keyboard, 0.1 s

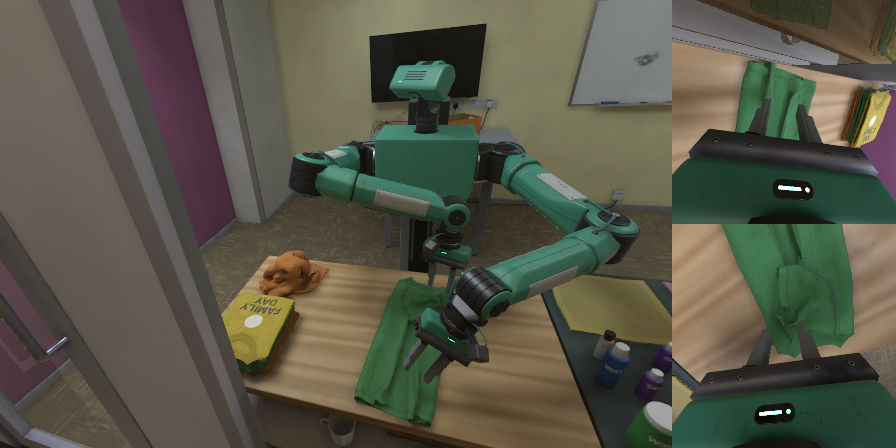R 241 570 671, -11 99 -11, -83 -3 56, 38. L 126 574 420, -53 84 -10, -83 -48 29, 38. Base. Camera 1458, -3 48 88, 100 7 0

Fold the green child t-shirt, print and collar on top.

R> a9 r5 w8 e3 l2 z4 L> d17 r8 w5 i2 q3 l1 z4
